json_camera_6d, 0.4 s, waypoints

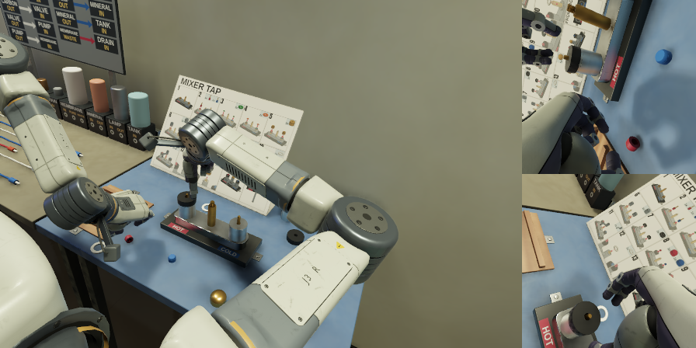R -171 29 746, -12 83 54, -25 -55 80, 55, tips 15 12 124, 24 82 125, 6 81 125, -10 40 64, -22 39 58. L -322 130 723, -44 51 74, -71 31 -64, 14, tips 18 -26 107, 18 -67 108, 6 -43 74, -10 -40 66, -22 -39 60. Base. Camera 576, 12 -84 -53
{"right": {"position": [-0.171, 0.029, 0.746], "rotation": [-0.961, 0.037, -0.273, -0.247, -0.553, 0.796], "gripper": 0.055, "thumb": [0.015, 0.012, 0.124], "index": [0.024, 0.082, 0.125], "middle": [0.006, 0.081, 0.125], "ring": [-0.010, 0.040, 0.064], "little": [-0.022, 0.039, 0.058]}, "left": {"position": [-0.322, 0.130, 0.723], "rotation": [0.552, 0.802, -0.226, -0.708, 0.308, -0.636], "gripper": 0.014, "thumb": [0.018, -0.026, 0.107], "index": [0.018, -0.067, 0.108], "middle": [0.006, -0.043, 0.074], "ring": [-0.010, -0.040, 0.066], "little": [-0.022, -0.039, 0.060]}, "base": [0.000, 0.000, 0.000]}

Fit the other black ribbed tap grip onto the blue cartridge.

{"right": {"position": [-0.024, 0.052, 0.750], "rotation": [-0.961, 0.037, -0.273, -0.248, -0.551, 0.797], "gripper": 0.055, "thumb": [0.015, 0.011, 0.124], "index": [0.024, 0.082, 0.125], "middle": [0.006, 0.081, 0.125], "ring": [-0.010, 0.040, 0.066], "little": [-0.022, 0.039, 0.059]}, "left": {"position": [-0.321, 0.134, 0.724], "rotation": [0.694, 0.480, -0.536, -0.706, 0.306, -0.639], "gripper": 0.014, "thumb": [0.018, -0.026, 0.107], "index": [0.018, -0.067, 0.108], "middle": [0.006, -0.043, 0.074], "ring": [-0.010, -0.040, 0.066], "little": [-0.021, -0.039, 0.060]}, "base": [0.000, 0.000, 0.000]}
